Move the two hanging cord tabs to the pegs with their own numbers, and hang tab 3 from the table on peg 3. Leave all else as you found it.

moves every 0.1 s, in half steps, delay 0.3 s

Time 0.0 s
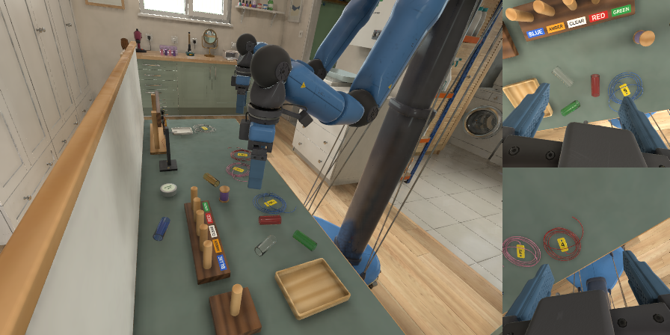C531 R499581492500600500507500600094e573541517 L512579367500600500507500600094e577545407

hold
B502501503
B506505511
B512510521
B518515531
B524519540
B527523546
B530526551
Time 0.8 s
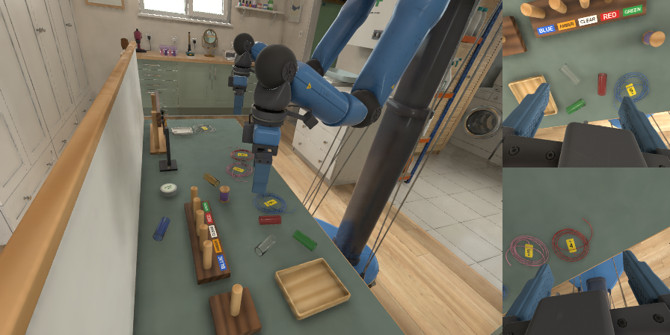C531 R494580481500600500501500600094e565541510 L514579358500600499502501600094e576545400

B531527555
B532527557
B531527555
B529525552
B526522547
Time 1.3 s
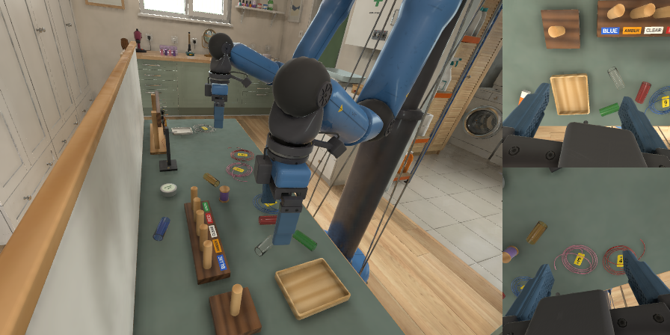C531 R478581440500600500482500598094e543541484 L522580323500600500482500598094e575545378

B522518539
B518514530
B512510521
B506505510
hold
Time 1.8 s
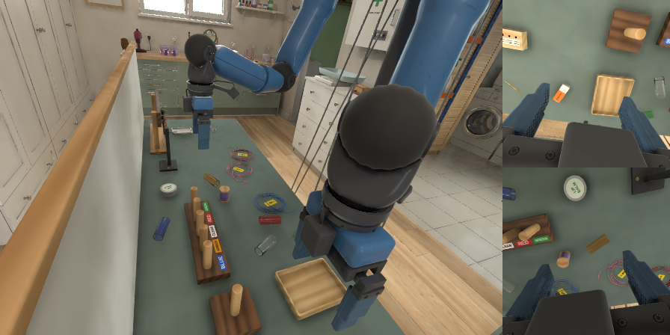C531 R472581405500600500466500594094e529541459 L535580296500600500466500594094e578545360

hold
hold
hold
hold
hold
